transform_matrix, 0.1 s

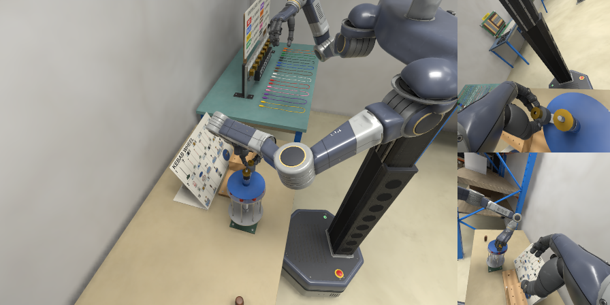R 332 -292 1371, 0 42 -91, 79 55 26, 56, tips 15 11 124, 24 82 125, 7 82 126, -10 40 66, -21 39 60. L 452 62 1052, 0 1 -100, 92 40 1, 21, tips 14 -28 124, 24 -65 125, 5 -64 125, -10 -43 56, -22 -42 51. Base. Camera 474 711 1753, 7 -71 -71, -100 -6 -4
right matrix: -0.608 0.794 0.004 0.332 0.722 0.551 0.419 -0.292 0.331 0.258 -0.908 1.371; gripper: 0.056; thumb: 0.015 0.011 0.124; index: 0.024 0.082 0.125; middle: 0.007 0.082 0.126; ring: -0.010 0.040 0.066; little: -0.021 0.039 0.060
left matrix: -0.402 0.915 0.004 0.452 0.915 0.402 0.008 0.062 0.006 0.007 -1.000 1.052; gripper: 0.021; thumb: 0.014 -0.028 0.124; index: 0.024 -0.065 0.125; middle: 0.005 -0.064 0.125; ring: -0.010 -0.043 0.056; little: -0.022 -0.042 0.051
base: 0.000 0.000 0.000

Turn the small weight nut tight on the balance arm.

right matrix: -0.608 0.794 0.004 0.332 0.722 0.551 0.418 -0.292 0.330 0.256 -0.909 1.371; middle: 0.007 0.083 0.126
left matrix: -0.787 0.617 -0.002 0.451 0.617 0.787 0.008 0.063 0.007 0.005 -1.000 1.053; gripper: 0.027; thumb: 0.015 -0.026 0.124; index: 0.023 -0.068 0.125; middle: 0.005 -0.068 0.125; ring: -0.010 -0.042 0.057; little: -0.021 -0.041 0.051
